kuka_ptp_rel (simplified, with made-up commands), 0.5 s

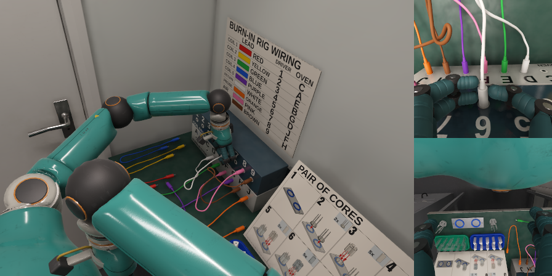R joints 155 56 -55 124 146 -98 26, 197 -63 326, 0 0 -100, 0 100 0, 126, tips 0 -75 146, 12 74 147, -12 74 147. L joints 112 67 -68 74 93 -90 -62, 641 272 124, 13 -5 -99, 11 99 -3, 11, tips 0 15 129, 12 -13 130, -12 -13 130. Torso joints 369. Base. Camera 169 -317 840, 43 63 -64, 85 -52 6

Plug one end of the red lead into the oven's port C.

L: PTP_REL {A1 0.69, A2 0.04, A3 0.26, A4 -0.28, A5 0.20, A6 -0.88, A7 -0.10}
L: GRIP(17.1)
L: SET_thumb({thumb_x 0.0, thumb_y -0.2, thumb_z -0.4})
L: SET_middle({middle_x 0.0, middle_y -0.1, middle_z -0.1})
